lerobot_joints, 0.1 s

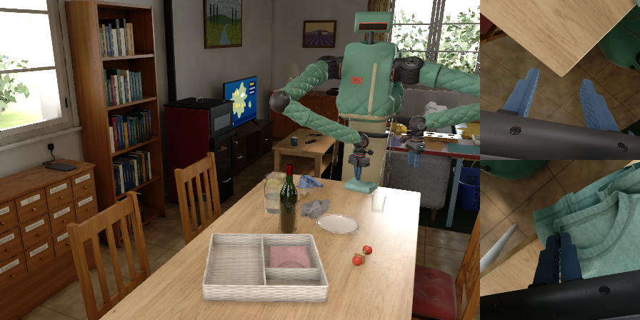R joints 76 16 -126 123 54 -67 -38, 394 51 43, 0 0 -100, 38 92 0, 4. L joints 56 76 -89 139 59 -76 7, 436 331 173, 0 0 -100, -87 -50 0, 50. Torso joints 840. Base. Camera 2613 394 811, -86 -42 -30, -44 90 0
{"right_j1.pos": 76.3, "right_j2.pos": 15.7, "right_j3.pos": -125.9, "right_j4.pos": 122.8, "right_j5.pos": 54.5, "right_j6.pos": -66.6, "right_j7.pos": -38.3, "right_grip.pos": 4, "left_j1.pos": 55.7, "left_j2.pos": 75.7, "left_j3.pos": -88.8, "left_j4.pos": 139.0, "left_j5.pos": 59.2, "left_j6.pos": -75.9, "left_j7.pos": 7.3, "left_grip.pos": 46, "t1.pos": 839.8, "forward.pos": 0.0, "left.pos": 0.0, "turn_left.pos": 0.0}

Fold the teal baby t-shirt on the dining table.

{"right_j1.pos": 77.3, "right_j2.pos": 14.9, "right_j3.pos": -127.7, "right_j4.pos": 123.7, "right_j5.pos": 53.9, "right_j6.pos": -65.4, "right_j7.pos": -44.1, "right_grip.pos": 5, "left_j1.pos": 55.7, "left_j2.pos": 75.7, "left_j3.pos": -88.8, "left_j4.pos": 139.0, "left_j5.pos": 59.2, "left_j6.pos": -75.9, "left_j7.pos": 7.3, "left_grip.pos": 46, "t1.pos": 839.8, "forward.pos": 0.0, "left.pos": 0.0, "turn_left.pos": 0.0}
